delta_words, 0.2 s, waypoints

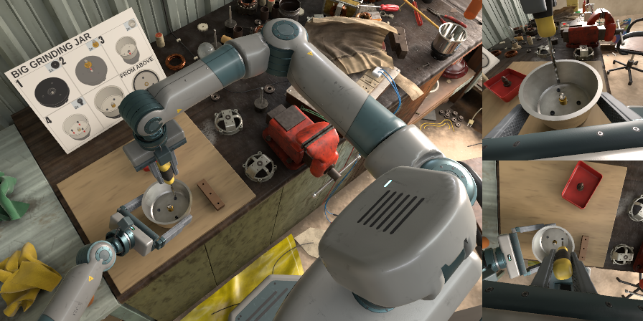R -188 854 428, 0 100 0, 81 0 59, 32. L -202 1010 402, 52 50 69, 80 0 -61, 121. Base. Camera 1080, 0 88 48, 100 0 0

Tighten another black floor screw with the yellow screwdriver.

R left 4 down 3 away 3 ccw 35 close 32 L right 0 tipaway 0 close 9 B500500500
